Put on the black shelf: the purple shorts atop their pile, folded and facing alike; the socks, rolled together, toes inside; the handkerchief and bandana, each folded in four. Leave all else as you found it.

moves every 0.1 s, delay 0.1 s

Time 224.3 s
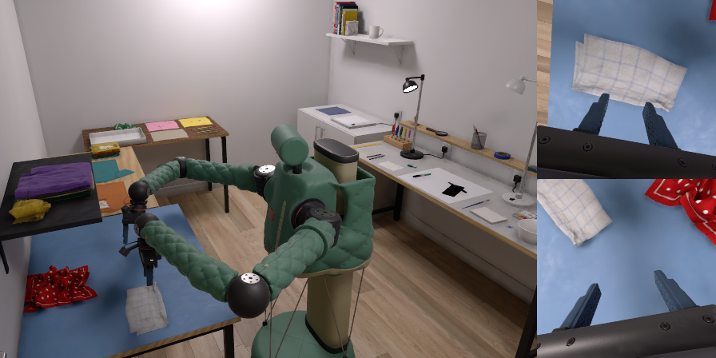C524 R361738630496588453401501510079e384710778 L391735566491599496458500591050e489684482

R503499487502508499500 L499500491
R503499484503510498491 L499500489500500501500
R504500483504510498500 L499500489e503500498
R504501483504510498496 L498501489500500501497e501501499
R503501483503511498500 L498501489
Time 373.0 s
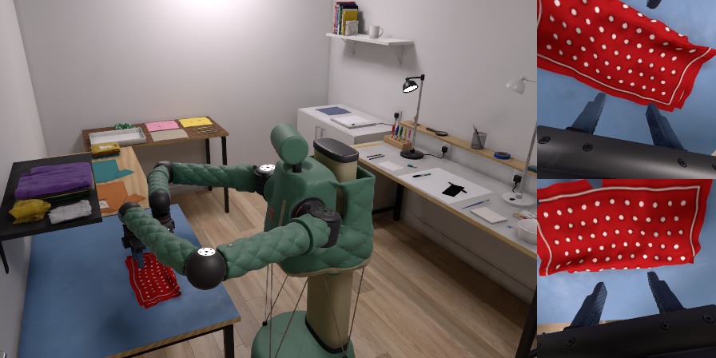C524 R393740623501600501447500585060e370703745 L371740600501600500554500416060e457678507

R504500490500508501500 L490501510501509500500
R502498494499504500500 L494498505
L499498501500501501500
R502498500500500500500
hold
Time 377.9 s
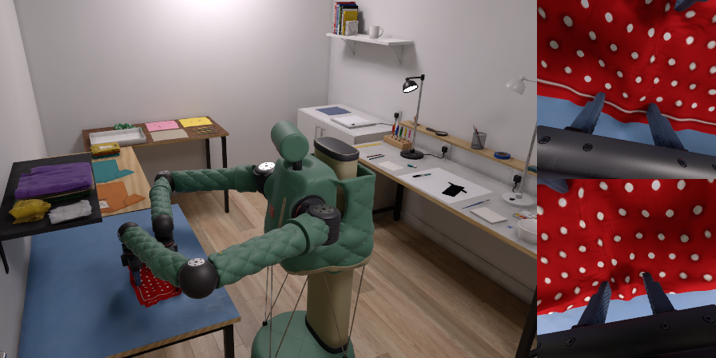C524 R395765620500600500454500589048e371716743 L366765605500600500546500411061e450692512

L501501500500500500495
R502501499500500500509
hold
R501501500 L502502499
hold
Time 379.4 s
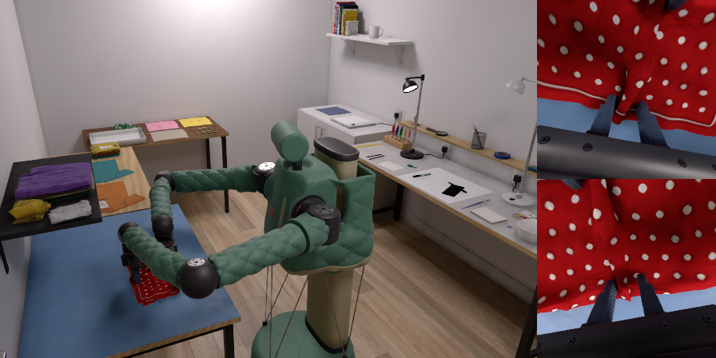C524 R394765620500600500453500589023e371716743 L366765605500600500546500411023e450692512

R502502500500500500494 L501502499500500500493
hold
hold
L502501500
R501502500501500500492 L502502500500500500492
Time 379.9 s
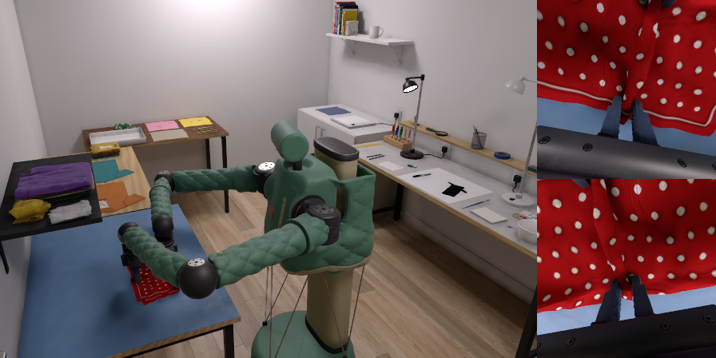C524 R394765620500600500454500589017e371716743 L366765605500600500546500411016e450692512

R501502500501500500492 L501502499500500500492
R501502500500500500494 L501502499500500500494
R501501500500500500494 L501502499500500500494
R501502500500500500494 L501502500500500500495
R501502500500500500495 L501502499500500500495
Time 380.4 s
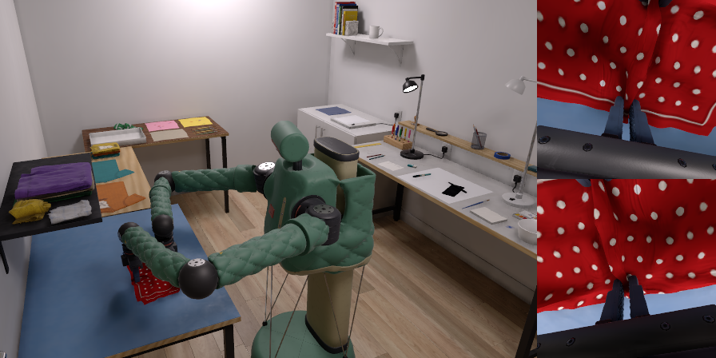C524 R394765620500600500453500589010e371716743 L366765605500600500546500411010e450692512

R501502500500500500495 L501502499500500500495
R501502500501500500495
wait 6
R502496500 L501496499
R502490500 L501490499
R502482499 L501481500500499500500
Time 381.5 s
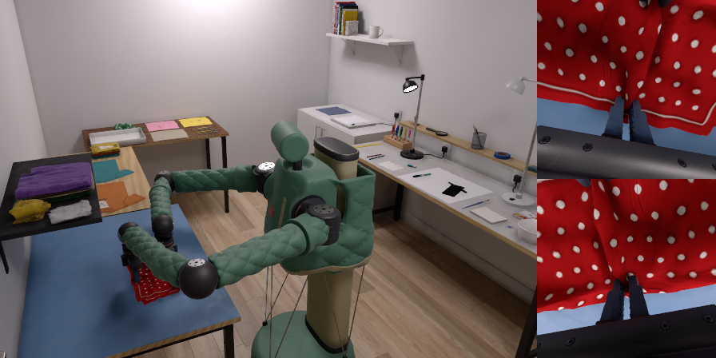C524 R395764620501600500453500589008e371715743 L366764605500600500546500411010e450692512

R502475499499500501500 L501474500
R503471500499500502500 L501471500
R503471501499500502500 L502472500499500501500e499487503
R503473501499500502500 L502473500499499502500
R503472501499499502500e499487498 L503472500499499502500
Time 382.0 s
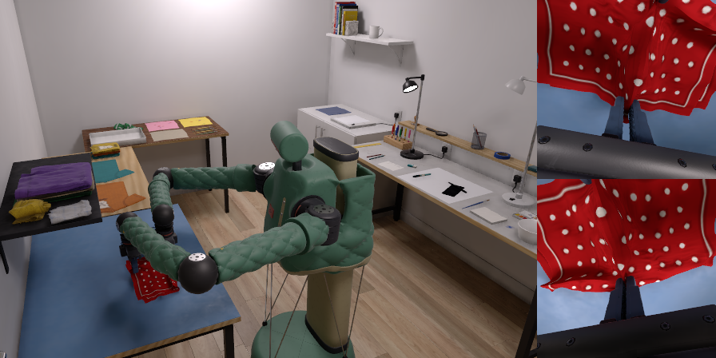C524 R395752620499600499454500589003e370710743 L366752605500600500547500412010e451685512

R504472501500499502500e498485499 L504472500499499503500
R505473501500499502500 L505473500
R505474501499499502500 L505474500499499502500
R504472502499499503500 L504471501499498502500e500485502
R504473505500496502500 L506473502499496502500
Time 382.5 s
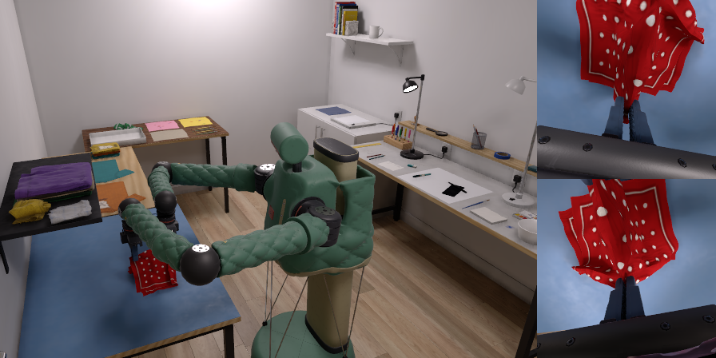C524 R396738621495600498452500588003e370702742 L367738605495600498548500412010e453678511

R503473507500493501500 L507473501500493502500
R501478508500491501500 L507478499500491501500
R500479508501491502500 L506480499500491501500
R499483508501491501500 L506483499501491501500
R499486507501491500500 L505485498501491500500
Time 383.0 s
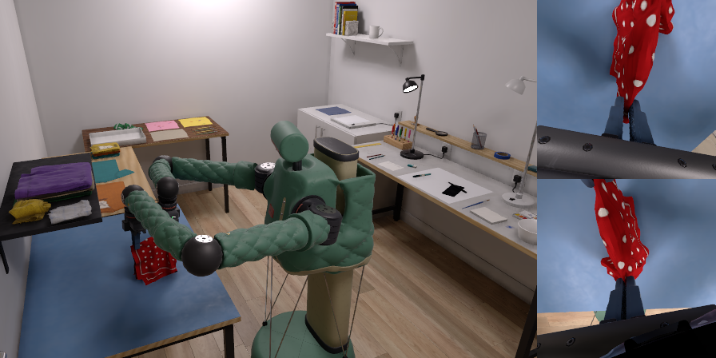C524 R397726625492600497442498581003e370695745 L370726606493600496559501419010e455670511

R499488506501491500500 L505488498501491500500
R498488505501491500500 L505489498501491500500e501494501
R497489505501491500500 L505489497501490500500e501495501
R497491505501491500500 L504490497501491500500
R497493504501491500500e502496505 L504493497501491500500
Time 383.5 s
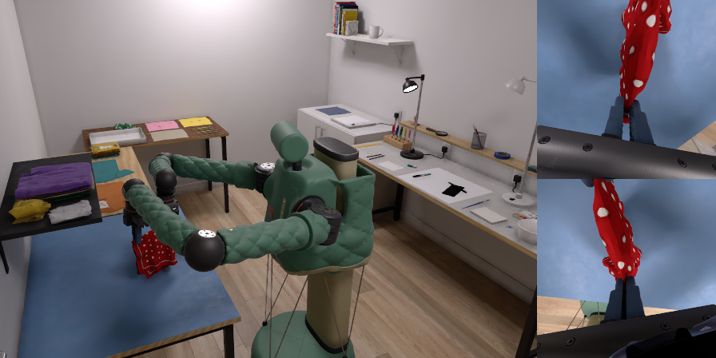C524 R395719628493600497428497570003e371692749 L372719605493600497572503431010e457666510

R496494503501491500500e502492506 L503495497501491500500
R497495503501492500500e502492505 L503496498500493500500
R498496502501495500500e501493504 L503496498500495500500
R499499501500498500500e501497502
R500499499500499500500 L501499499
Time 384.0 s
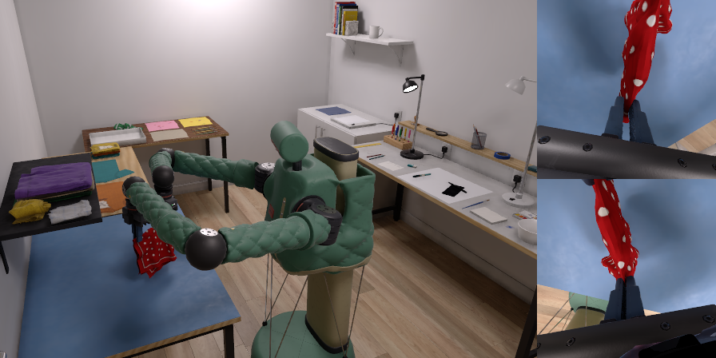C524 R393717630493600497419496559003e373688752 L373717604494600497581503442010e458664509

hold
hold
L502498500500499500500
hold
R502498500
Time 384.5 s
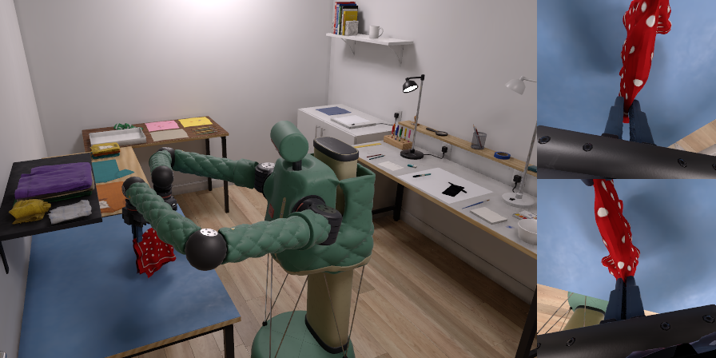C524 R392717630494600497419496558003e373687752 L373717603494600497582503442010e458664509

hold
R502498499
hold
hold
hold
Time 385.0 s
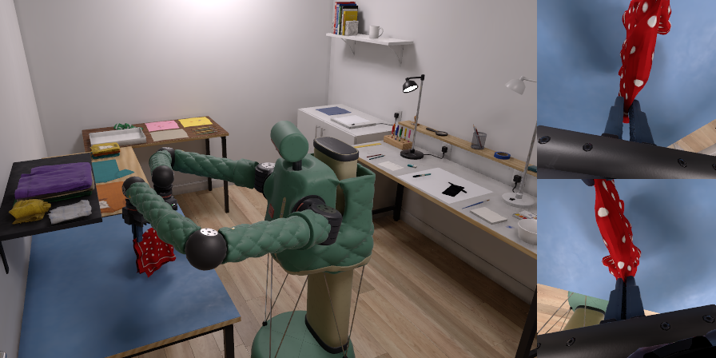C524 R393717630494600497419496558003e373687752 L373717604494600497582503443010e458664509

hold
hold
hold
hold
hold
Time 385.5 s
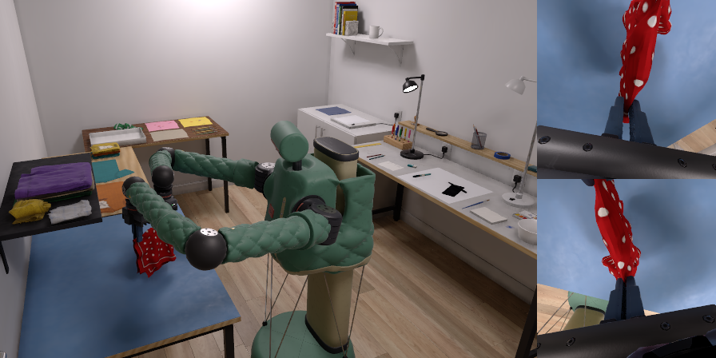C524 R393717630494600497419496558003e373687752 L373717604494600497582503443010e458664509

hold
hold
hold
hold
R500497501500497501500 L502497499500498501500
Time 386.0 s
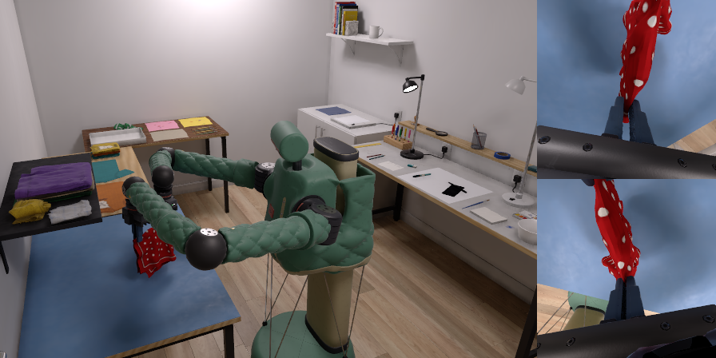C524 R393717630494600497419496558003e373687752 L373717604494600497582503443010e458664509

R498495503500494501500 L504496499501494501500
R496492504501491501500 L506492499501490501500
R494490505501488502500 L508489499501488501500
R493487505501487502500 L508487499501487502500
R493486505501487502500 L507485500500487502500
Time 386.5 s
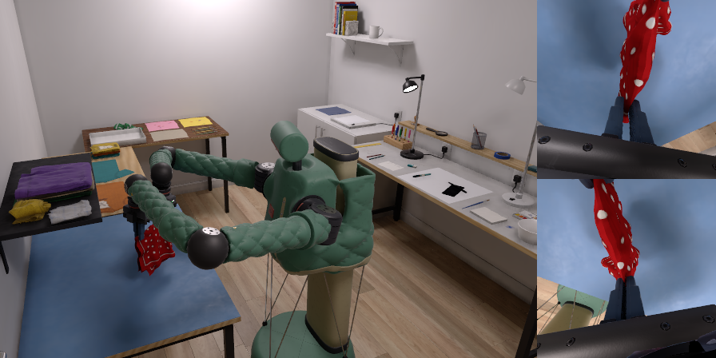C524 R390714632492600497411494545003e373686754 L376714603493600497590505456010e460663508

R493484505501487502500 L507483500500487502500
R492482505501487502500 L507482500501487502500e502491502
R492479504501486502500e502494503 L506480500501487502500e503489502
R492479504501487502500e503487505 L506479501501487501500
R492478504501487502500e505480507 L506478501501487501500
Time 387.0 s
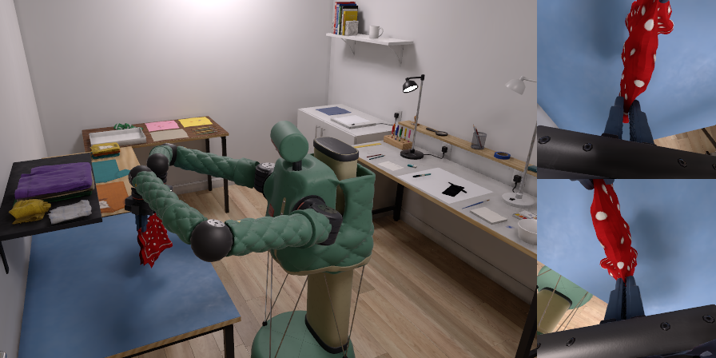C524 R385705635489599496403490521003e375683757 L378705604490599496597509479010e463656508

R492477503501487502500e504483505 L505476501501486502500
R492475503501487502500 L505476501501486502500
R491474503501487502500 L505474501501487502500
R490473503501487502500e502490501 L504473501500487502500
R490471503501487503500e506478504 L504471502500487503500
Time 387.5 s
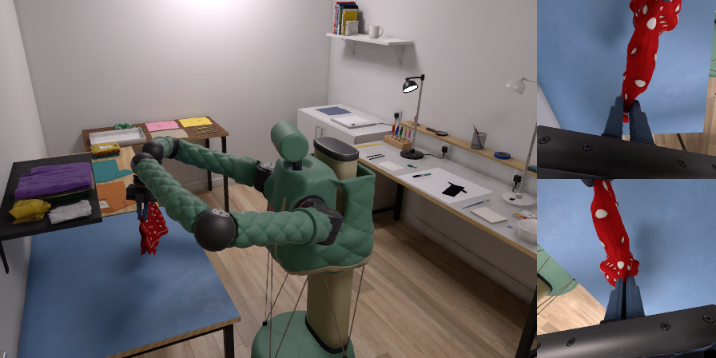C524 R380693637487599495401487497003e377675760 L381693604488599495599512504010e466649509

R490467504500488505500e507477504 L504467504501488504500
R490463504500488505500e504485500 L504464504501489505500
R489462503501489505500e506479501 L502462505500489505500
R489462502501490505500e507475500 L500462506500489504500
R490461501500490504500e505481498 L500462506500490504500
